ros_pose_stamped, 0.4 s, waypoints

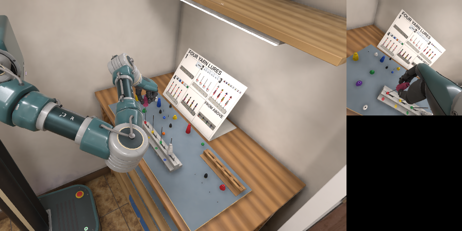R 505 -21 183, 0 1 -100, 99 13 0, 12, tips 15 31 124, 24 57 126, 6 58 125, -10 42 58, -21 41 53. Camera 239 -706 750, 39 65 -66, 89 -44 10
pose: {position: {x: 0.5052, y: -0.0210, z: 0.1831}, orientation: {x: -0.660, y: -0.751, z: -0.005, w: 0.003}}
gripper: {position: 0.0117}
thumb: {thumb_x: 0.0146, thumb_y: 0.0310, thumb_z: 0.1244}
index: {index_x: 0.0245, index_y: 0.0571, index_z: 0.1260}
middle: {middle_x: 0.0059, middle_y: 0.0583, middle_z: 0.1249}
ring: {ring_x: -0.0097, ring_y: 0.0422, ring_z: 0.0578}
little: {little_x: -0.0212, little_y: 0.0414, little_z: 0.0528}

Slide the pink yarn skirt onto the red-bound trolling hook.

pose: {position: {x: 0.5054, y: -0.0214, z: 0.1761}, orientation: {x: -0.659, y: -0.752, z: -0.018, w: 0.004}}
gripper: {position: 0.0000}
thumb: {thumb_x: 0.0163, thumb_y: 0.0398, thumb_z: 0.1224}
index: {index_x: 0.0231, index_y: 0.0513, index_z: 0.1241}
middle: {middle_x: 0.0058, middle_y: 0.0554, middle_z: 0.1236}
ring: {ring_x: -0.0098, ring_y: 0.0423, ring_z: 0.0575}
little: {little_x: -0.0208, little_y: 0.0415, little_z: 0.0528}
